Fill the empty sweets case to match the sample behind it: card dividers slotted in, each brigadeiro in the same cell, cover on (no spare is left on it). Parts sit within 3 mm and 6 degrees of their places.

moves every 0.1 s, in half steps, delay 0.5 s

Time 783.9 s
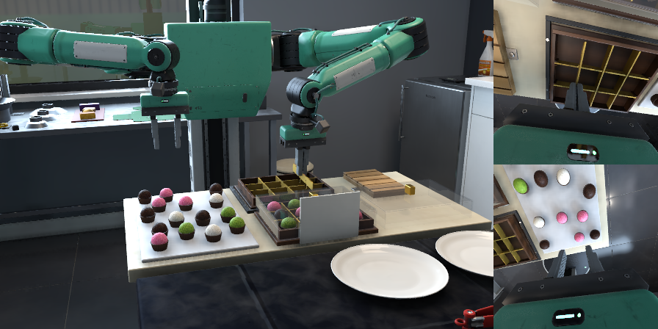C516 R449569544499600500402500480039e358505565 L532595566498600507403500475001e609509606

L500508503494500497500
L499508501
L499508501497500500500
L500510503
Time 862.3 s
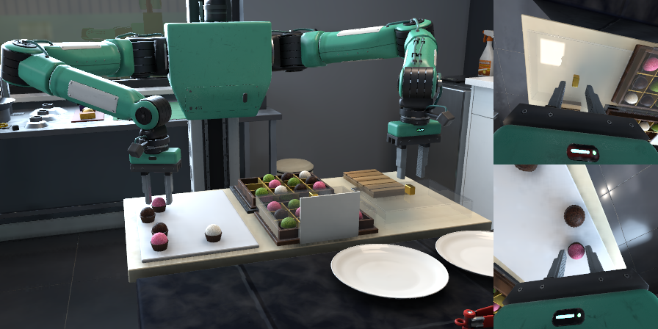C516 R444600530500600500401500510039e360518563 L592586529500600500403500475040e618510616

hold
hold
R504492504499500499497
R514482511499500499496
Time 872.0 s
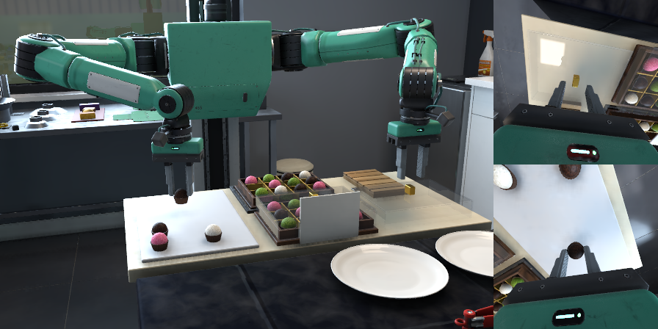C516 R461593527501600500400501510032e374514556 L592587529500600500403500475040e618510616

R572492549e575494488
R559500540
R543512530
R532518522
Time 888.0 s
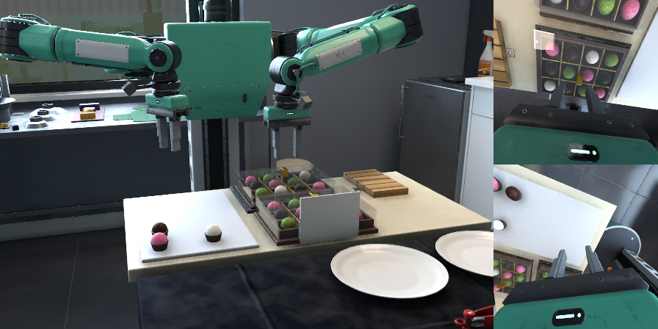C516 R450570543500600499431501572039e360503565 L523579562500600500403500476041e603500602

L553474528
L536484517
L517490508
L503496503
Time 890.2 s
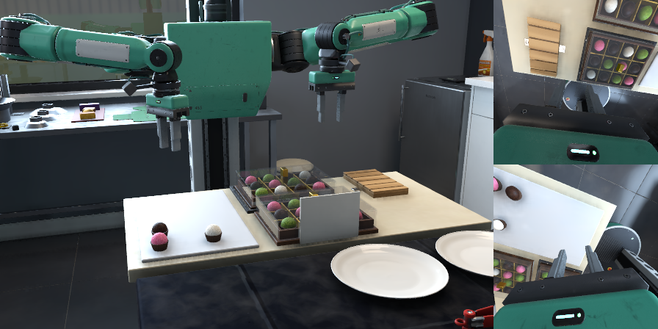C516 R451570543500600499431501572039e360503565 L552562576500600500403500476041e625498634

done
